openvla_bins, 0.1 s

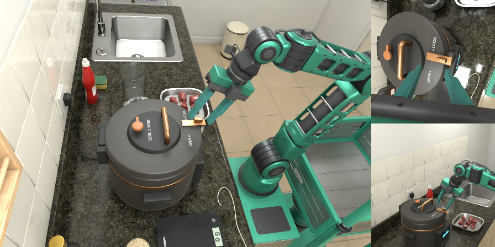R 48 -21 823, -51 62 59, 84 24 48, 58. Camera 925, 12 -66 -74

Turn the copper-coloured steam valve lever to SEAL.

114 123 118 129 134 122 115
